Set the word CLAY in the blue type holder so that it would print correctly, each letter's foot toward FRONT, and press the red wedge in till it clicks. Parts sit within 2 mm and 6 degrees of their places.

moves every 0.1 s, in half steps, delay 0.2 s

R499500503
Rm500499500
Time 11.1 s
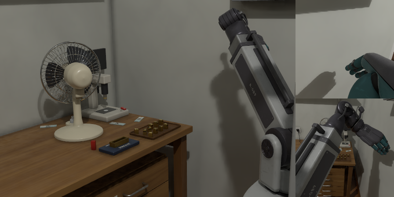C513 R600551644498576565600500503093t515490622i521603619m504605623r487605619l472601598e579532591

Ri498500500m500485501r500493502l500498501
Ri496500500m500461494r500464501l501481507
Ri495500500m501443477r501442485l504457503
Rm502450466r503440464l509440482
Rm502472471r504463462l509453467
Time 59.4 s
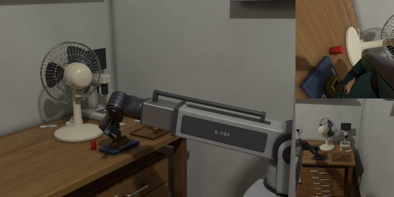C513 R466622606534583544422499563000t515534622i516564622m507534578r492529571l483531563e495583562

Rr500500499
hold
R501500502t500498500i500502500
R501494502t500497500i500503500
R499484503t500497500i500503500
R496470501501498502500t500496500i500503500m500500502r500501502l500500502
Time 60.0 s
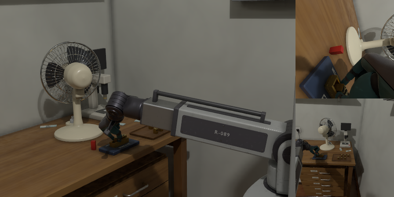C513 R466622606534583544422499563002t515533621i516565622m507534579r492529571l483531563e495583562

R490462502501492504500t500495500m500501503r500501503l500500504
R477466500505482507500i499502501m500501503l500500505
R466476500505474509500i499501501m500501503r499501503l500500504
R457486500502468506500m500501503r499501503
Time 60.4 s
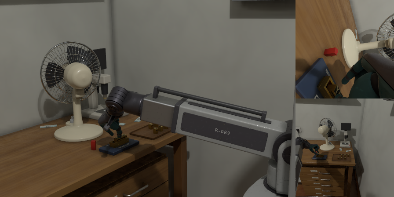C513 R464616606531583546420497559009t515528621i516569622m507534581r492530574l483531565e496578562

R453494501499466503500m500501503l500501502
R453500501498466501500m499501503l500501502
R455504500497468499500r500500501
R461508500497472497500l500501502
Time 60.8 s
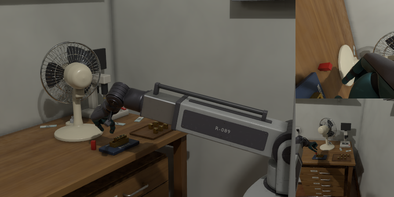C513 R454613606517583553408493539011t515526621i515569623m507536585r491531577l482531569e495577564

R466512500496476495500
R475514501496480495500
R481516501496486495500
R487516501497490497500
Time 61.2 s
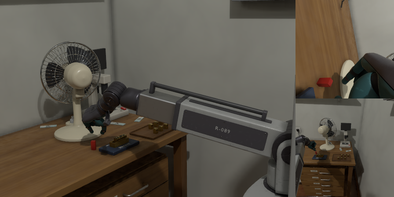C513 R446615606510584554402497521011t515526621i515569623m506536586r491531579l482532570e491577568

R494514502
hold
R501502502
hold
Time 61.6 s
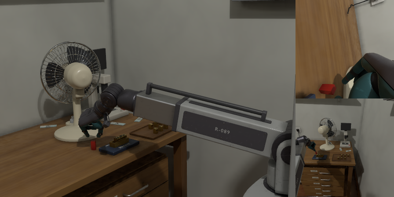C513 R444618606508585553401500515011t515526621i515569623m506536586r491531579l482532570e490579569

hold
R500504504
R498510507
R497520510
R499528509
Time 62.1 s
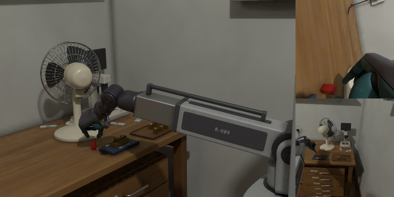C513 R443619606508585553401500515011t515526621i515569623m506536586r491531579l482532570e490579570

R500530506
R499526503500498500500t500500501i500497500
R501518502i500496499r500500499
R501512502t501504499i501493499m501499498r500499497l501500499
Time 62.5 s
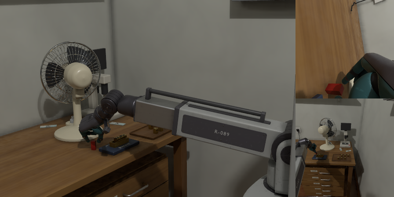C513 R443625607508585553401500515011t515526622i515569623m506536586r491531579l482532570e490584571

Rt500502500i500499500m500500501r500500499l500500501
Rt500503499i500502500m500500501l500500501
Rt500504499i501500500m500500498r500500497l501500499
Rt500502500i500500501m500501500r500500499l500501501
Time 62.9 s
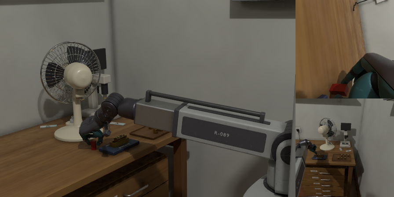C513 R443626607508585553401500515007t515529622i515565623m506536587r491531578l482532570e490585571

Rt500503501r500500501
Ri499500500r500500501
Rt500503500i500497499m500500501
Ri501496499
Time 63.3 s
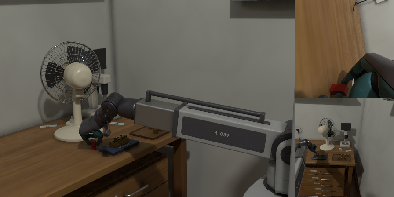C513 R443626607508585553401500515004t515532622i515565623m506537586r491531579l481533570e490585571

Rt500504499m500499499r500500498l501500499
Ri500497500m500498496r500499496l501499497
Ri500498500r500499496l501499496
Ri500497500m500498496r500499496l501499496
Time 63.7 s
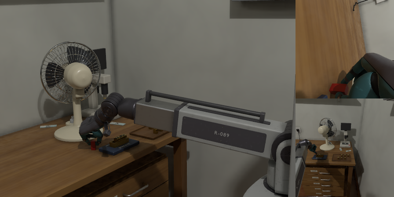C513 R443626607508585553401500515000t515534622i516563622m506536585r491531577l482532569e490585571

Rt501504498i501496499m500499496r500499496l501499496
Rt501505499i501495499m500499496r500499496
Rr500499496
Rm501500498r500500497
